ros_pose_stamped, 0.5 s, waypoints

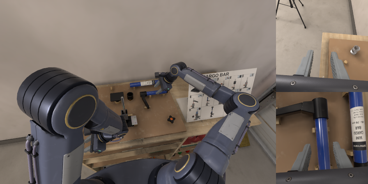R 577 -237 99, 22 36 -91, 97 0 24, 42. L 273 197 116, -1 77 -64, 100 0 -1, 33. Base. Camera 49 -15 723, 64 -11 -76, -17 -99 0
right_pose: {position: {x: 0.5765, y: -0.2366, z: 0.0985}, orientation: {x: -0.676, y: -0.704, z: -0.213, w: 0.044}}
right_gripper: {position: 0.0425}
left_pose: {position: {x: 0.2731, y: 0.1968, z: 0.1163}, orientation: {x: -0.642, y: -0.639, z: -0.296, w: 0.303}}
left_gripper: {position: 0.0332}
base: {forward: 0.0000, left: 0.0000, turn_left: 0.000}

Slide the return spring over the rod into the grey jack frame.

right_pose: {position: {x: 0.5765, y: -0.2365, z: 0.0985}, orientation: {x: -0.676, y: -0.704, z: -0.213, w: 0.044}}
left_pose: {position: {x: 0.3769, y: 0.2572, z: 0.1088}, orientation: {x: -0.644, y: -0.637, z: -0.300, w: 0.299}}
base: {forward: 0.0002, left: 0.0001, turn_left: 0.000}
